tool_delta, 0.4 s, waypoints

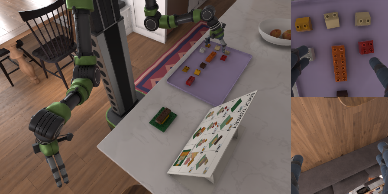R -383 689 228, -4 88 -48, 70 -32 -64, 126, tips 0 -75 146, 12 74 147, -12 74 147. L 403 791 1031, 17 98 14, 64 0 -77, 107, tips 0 62 145, 12 -62 146, -12 -62 146. Base. Camera 872, -5 78 62, 100 7 0

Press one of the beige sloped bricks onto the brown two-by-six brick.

R500500500499500500500i500500500m500500500 L572483541505505479499t500500500i500500500m500500500 B500500500
